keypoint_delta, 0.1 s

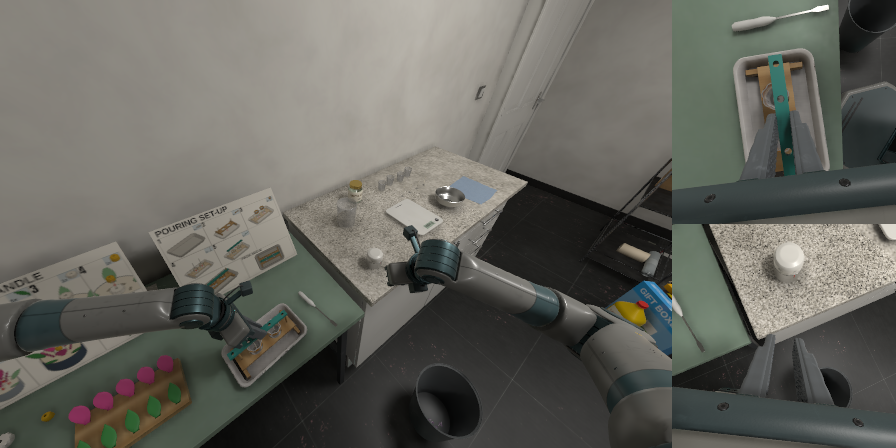R 178 590 417, -6 89 45, 99 1 12, 24. L -217 679 313, 24 94 24, 70 0 -71, 17. Base. Head -6 41. Camera 1639, 0 66 75, 100 0 0

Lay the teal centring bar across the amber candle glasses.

R500500500500499499500500499 L502507513488500512511500488 B500500500
